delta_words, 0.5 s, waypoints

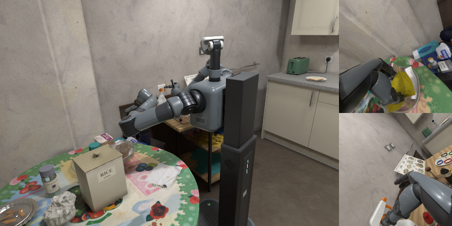R -17 490 1874, -64 11 76, 77 0 64, 92, tips 16 -7 123, 29 101 125, 6 101 125, -17 101 121. L -283 587 1336, -5 99 -12, 97 1 -26, 31, tips 17 -16 124, 25 -63 125, 6 -62 125, -14 -61 122. Base. Camera 762, -2 37 93, 100 5 0

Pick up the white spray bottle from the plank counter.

R left 45 down 53 away 26 tipaway 5 cw 9 tipleft 3 close 1t500500501i500499500m500500500r500500500 L right 1 near 1 close 15t500491499i500504500m500503499r500501500 B500500500
